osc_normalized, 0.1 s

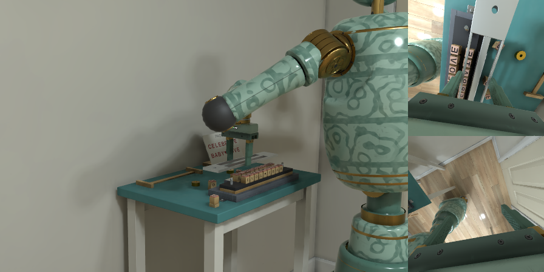R 339 -457 342, 0 0 -100, 0 -100 0, 110. L 360 254 92, 1 1 -100, 98 20 1, 60. Base. Camera -787 1314 438, 77 -62 -17, -62 -78 1

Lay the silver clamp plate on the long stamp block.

[0.000, 0.000, 0.000, 0.000, 0.000, 0.000, -1.00, -0.049, -0.044, -0.017, 0.000, 0.000, 0.000, 0.10, 0.000, 0.000, 0.000]
